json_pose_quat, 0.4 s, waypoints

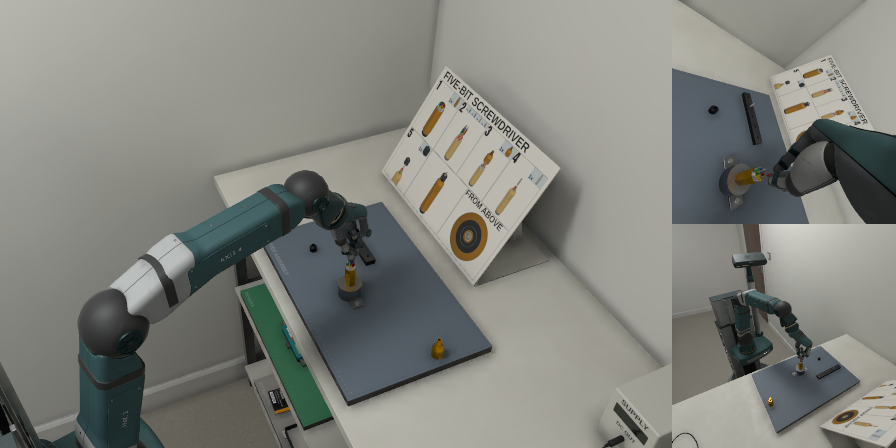R 591 57 136, 7 -20 -98, 93 37 0, 0, tips 16 37 125, 17 52 126, 7 44 70. Camera 4 -702 1068, 43 60 -67, 82 -57 1
{"arm": {"position": [0.591, 0.057, 0.136], "rotation": [0.087, 0.559, 0.822, -0.062], "gripper": 0.000, "thumb": [0.016, 0.037, 0.125], "index": [0.017, 0.052, 0.126], "middle": [0.007, 0.044, 0.070]}}

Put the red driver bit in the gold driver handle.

{"arm": {"position": [0.590, 0.057, 0.127], "rotation": [0.090, 0.555, 0.825, -0.058], "thumb": [0.017, 0.043, 0.123], "index": [0.017, 0.048, 0.124]}}
